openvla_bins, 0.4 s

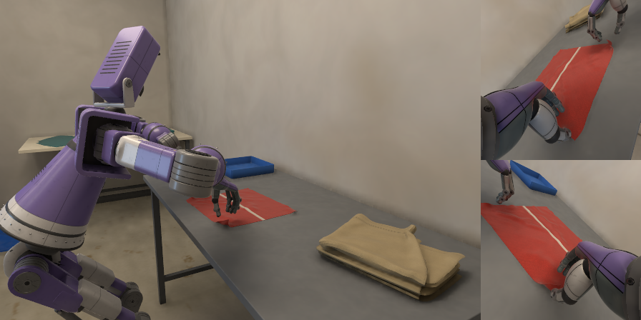R -57 177 1113, 0 98 21, 65 -16 74, 35, tips 15 22 124, 21 71 125, 4 72 125, -12 72 122. L -203 127 1364, -4 97 22, -100 -5 4, 35, tips 15 -22 125, 21 -72 126, 4 -71 125, -12 -73 122. Base. Camera 1273, -1 -98 -22

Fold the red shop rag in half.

122 143 134 129 134 129 92 128 128 128 128 128 128 128 128 128 128 128 128 123 143 121 128 129 128 93 128 128 128 128 128 128 128 128 128 128 128 128 128 128 128
